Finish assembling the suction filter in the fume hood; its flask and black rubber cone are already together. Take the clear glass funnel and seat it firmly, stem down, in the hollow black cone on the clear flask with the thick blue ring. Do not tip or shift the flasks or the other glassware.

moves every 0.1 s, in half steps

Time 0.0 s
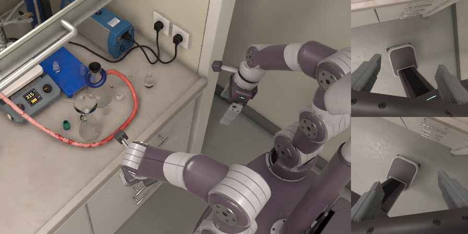C557 R557790446474596491511512599094e603691407 L499782390506594532588480543094e542691336

hold
R500504500 L500504500
R500516500e500518500 L500516500e500518500
R500532500e503536497 L501532498e501536498
R501544498e500544500 L501544498e500544500
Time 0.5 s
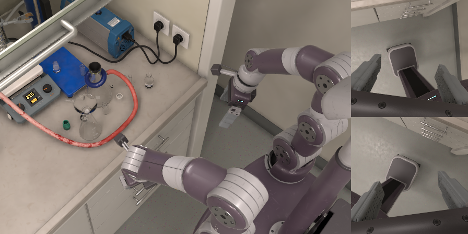C557 R557796446474596492511512599094e602695407 L499787390506594532588480543094e541694336

R500550500e495542506 L500550500e495542503
R500548500e496542505 L500548500e496542502
R500542500e500542500 L500542500e500542500
R501540498e501540498 L500540500e500542500
R501540498e500540500 L500540500e500542500
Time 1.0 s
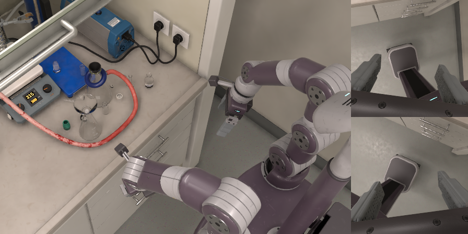C557 R557808446474596491511512599094e602706408 L499800390506594532588480543094e541706337

R500536500e503542497 L501536498e503542497
R500524500e508540491 L501524498e508538493
Le505522497
R501500498
hold
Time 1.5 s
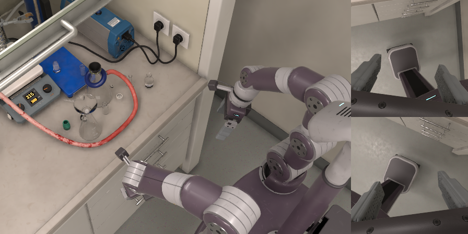C557 R557813446474596492511512599094e603714407 L499804390506594532588480543094e542713336

hold
hold
R486504504500500503500
R470508509502500507500
R445512517506500515500
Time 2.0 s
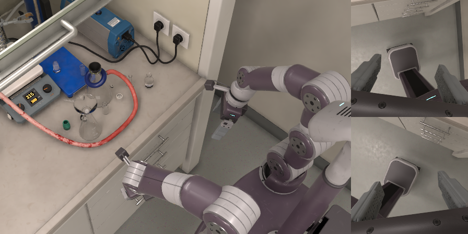C557 R552814447470595493510511599094e601714409 L499804390506594532588480543094e542713336

R423516525506500521500
R408520531508500525500
R400522535510502526500
R400520535510502526500
R398518534510502529500
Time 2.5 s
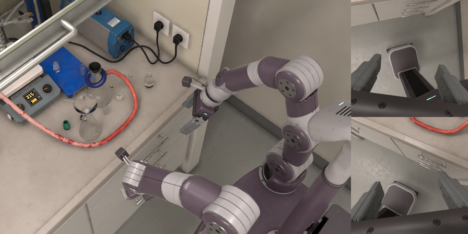C557 R527820456451587499509506599094e589717422 L499804390506594532588480543094e542713336

R398518534510502529500
R401518533510500529500
R401516533510500529500
R401516533510502529500
R401516533510502529500
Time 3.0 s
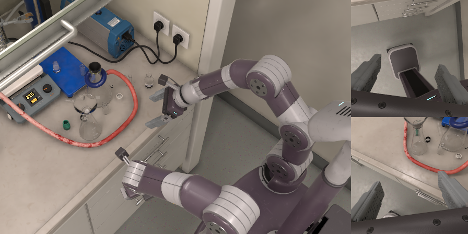C557 R499826465431572506509500600094e575730432 L499804390506594532588480543094e542713336

R401516533510502529500
R401516533510502529500
R401516533510500529500
R404516533510500529500
R405516532510502529500
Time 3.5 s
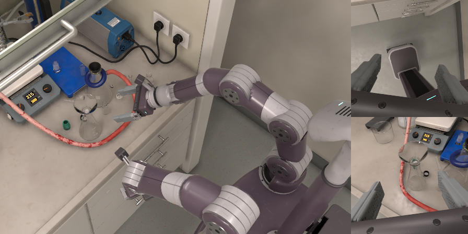C557 R472832474416553511510494599094e561749439 L499805390506594532588480543094e542713336

R411514531510502526500
R419512527510502523500
R441508519508502519500
R464502512504502514500
R485498506
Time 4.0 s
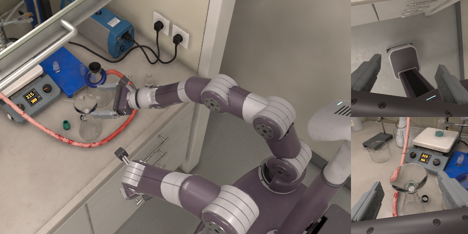C557 R455835480409538515512491599094e551765443 L499805390506594532588480543094e542713336

R496496502502500504500
hold
R503498500
hold
hold
R503496500
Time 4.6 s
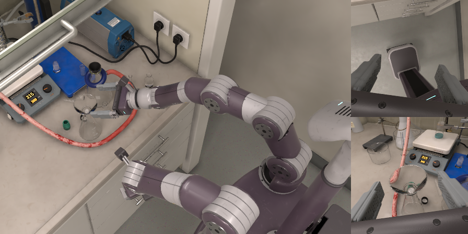C557 R455835480408537515512490599094e550766443 L499805390506594532588480543094e542713336

hold
R504496498
hold
hold
R501498498
R498500499
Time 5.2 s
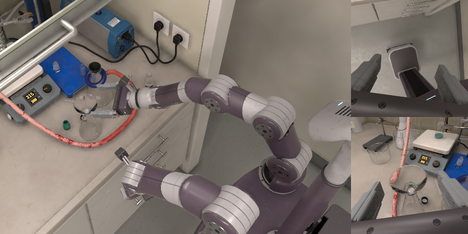C557 R455835480408537515512490599094e550766443 L499805390506594532588480543094e542713336

R493506499500500497500
R482514501497500495500
R468524502495500491500
R459528503496500492500
R455526505
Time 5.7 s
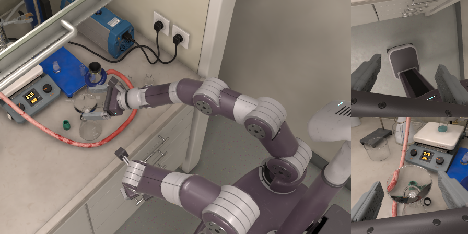C557 R447841481411543514512492599094e545771444 L499805390506594532588480543094e542713336

R459522506
R469514503500502500500
R482508501
R489504501
R494502501
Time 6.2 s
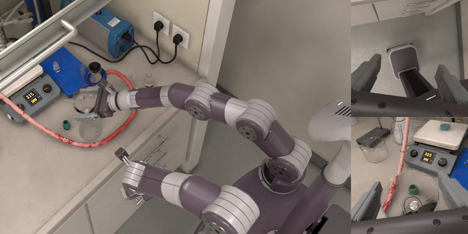C557 R440844482411543515512492599094e540779445 L499805390506594532588480543094e542713336

hold
hold
R501498498500500500460
R501498498500500500460
R503498500500500500460
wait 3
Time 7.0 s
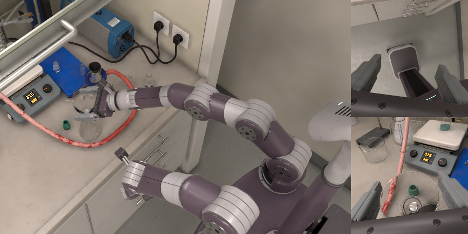C557 R439845482411543515512492599083e540779445 L499805390506594532588480543094e542713336

R501498498500500500460
R501498498500500500490
R503496500500500500490
R503498500502500501490
hold
hold
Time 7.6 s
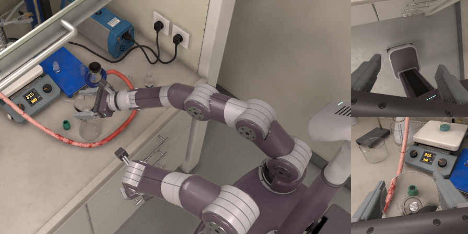C557 R439845482411543515512492599079e540779445 L499805390506594532588480543094e542713336

hold
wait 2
R501486498498500499500
R503472500497502500500
R503450500497504500500
R503430500497504497500
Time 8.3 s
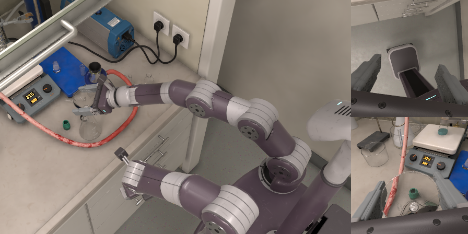C557 R439837482411543516514494599079e540775445 L499805390506594532588480543094e542713336

R502410501495506496500
R502400501494508498500
R502398504494508498500
R502400514494510498500
R506414541494514498500
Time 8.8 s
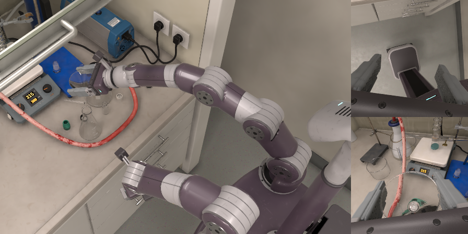C557 R439811485414546521523498597079e543755442 L499805390506594532588480543094e542713336

R510432567496518499500
R514460588497520500500
R514482601499520502500
R513492605502520501500
R512496602502520501500
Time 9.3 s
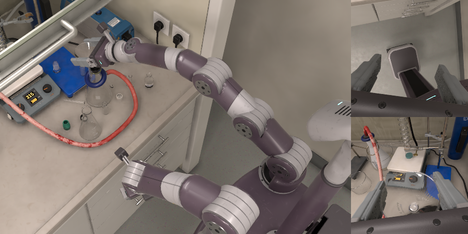C557 R442804511419547535539500592079e543756450 L499805390506594532588480543094e542713336

R514500591502520501500
R512506574502516501500
R508510545502510501500
R505512522
R502508507
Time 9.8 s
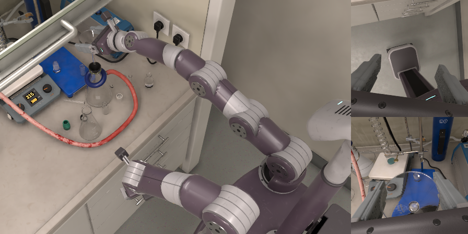C557 R444807525423547543548500588079e542768457 L499805390506594532588480543094e542713335

hold
hold
hold
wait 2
R504498495
hold
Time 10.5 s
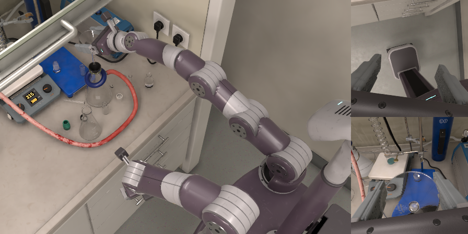C557 R444808525423547543548500588079e542769457 L499805390506594532588480543094e542713336

hold
hold
R504504498
R505514497
R504530495500500503500
R504544495
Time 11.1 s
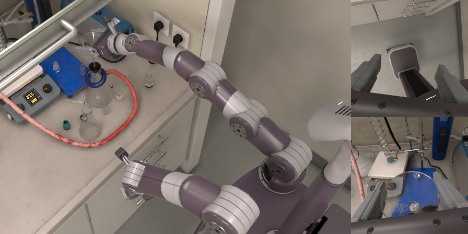C557 R444811524422546543548500588079e542769457 L499805390506594532588480543094e542713336

R504556498
R503558500
R504556498
R504554498
R504542498
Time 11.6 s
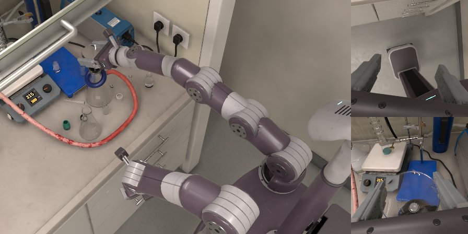C557 R445827525422546543548500588079e541778458 L499805390506594532588480543094e542713336

R503532497
R503524497e496516502 Le497500503
R503520497
R504514498
R504516498
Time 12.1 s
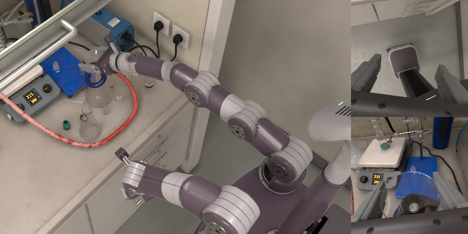C557 R445833524422545543548500588079e540782459 L499804390506594532588480543094e542713336

hold
R503518500
hold
hold
R503512500
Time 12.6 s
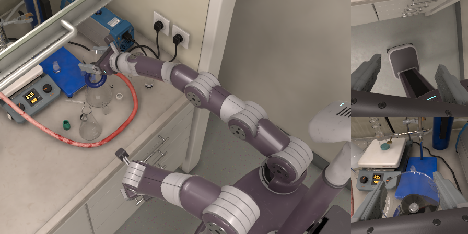C557 R445833524422545543548500588079e540783459 L499805390506594532588480543094e541713336

R503508500498500499515
hold
hold
hold
R505492494
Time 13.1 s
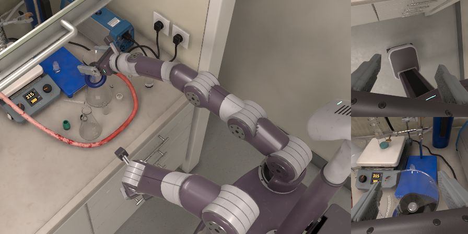C557 R445834525422546543548500588094e540783459 L499805390506594532588480543094e542713336

R512490492
R519486489
R536478480
R552468470
R567460461
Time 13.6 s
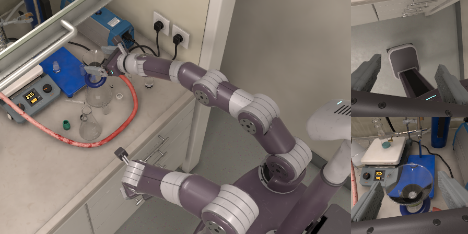C557 R453829520422546543548500588094e546776455 L499805390506594532588479543094e542713336

R574458459
R570460461
R558466467
R540476476 L500500500
R525486484
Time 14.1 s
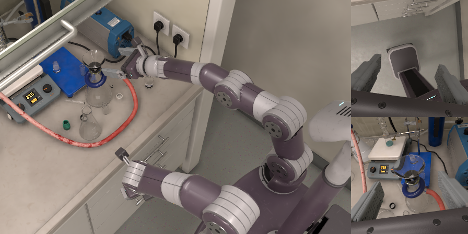C557 R468820511422545543548500588094e559764446 L499805390506594532588480543094e542713336

hold
R504498498
hold
hold
hold
hold
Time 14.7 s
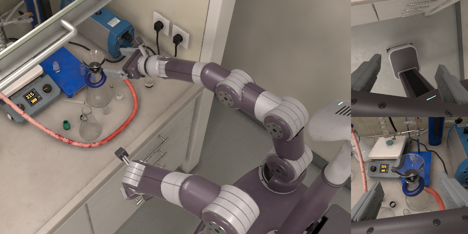C557 R469820511422546543548500588094e561762445 L499805390506594532588480543094e542713336

hold
hold
hold
hold
hold
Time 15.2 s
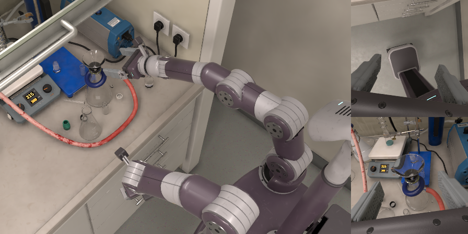C557 R469820511422546543548500588094e560762445 L499805390506594532588480543094e542713336

hold
hold
hold
hold
hold
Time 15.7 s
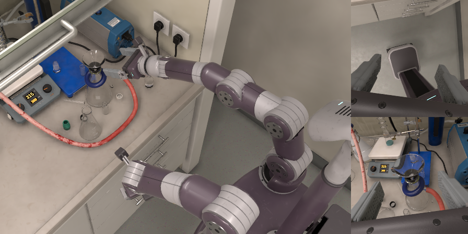C557 R469820511422546543548500588094e560762445 L499805390506594532588480543094e542713336

done
